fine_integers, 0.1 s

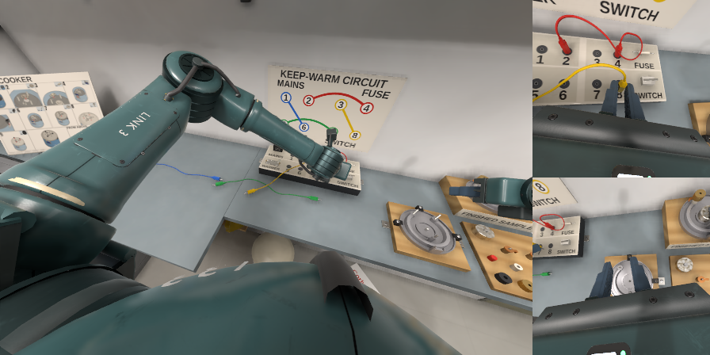R 493 -338 1083, 64 12 -76, 17 -99 -1, 30. L 577 -48 993, 69 -18 -70, -21 -98 4, 13. Base. Head 18 47. Camera 105 24 1409, 65 21 -73, 31 -95 0
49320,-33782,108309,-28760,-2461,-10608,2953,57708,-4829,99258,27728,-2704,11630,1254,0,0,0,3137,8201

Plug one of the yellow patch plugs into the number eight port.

49307,-33772,108277,-28760,-2462,-10601,2954,58970,-5235,98921,27503,-3701,12318,9,-4,4,0,3114,8183
